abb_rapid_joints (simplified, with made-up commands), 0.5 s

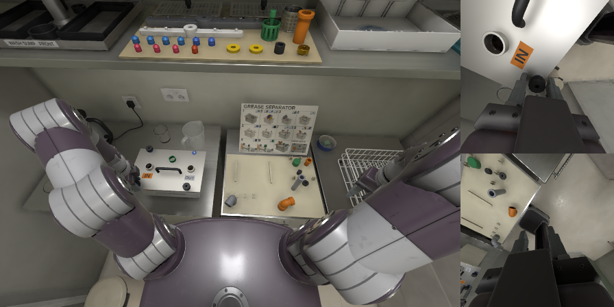R joints 53 -12 31 119 0 43 -9, 218 -396 357, 0 0 -100, -70 -71 0, 42. L joints 41 24 38 98 0 19 -112, 322 418 183, 1 1 -100, -94 -34 -1, 41. Torso joints 939. Base. Camera 12 3 902, 55 2 -83, 3 -100 0
T_ROB_R: MoveAbsJ [53.0,-11.7,30.5,118.7,0.2,42.6,-8.6], v10, fine, tool0;
T_ROB_R: g_MoveTo 41.9;
T_ROB_L: MoveAbsJ [41.3,24.3,37.8,98.4,0.3,18.7,-111.5], v10, fine, tool0;
T_ROB_L: g_MoveTo 40.9;
Set_torso [938.7];
Set_base [0.0,0.0,0.0];

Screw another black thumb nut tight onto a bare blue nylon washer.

T_ROB_L: MoveAbsJ [41.4,24.8,37.4,98.0,0.8,19.7,-48.5], v10, fine, tool0;
Set_base [0.0,-0.1,0.0];
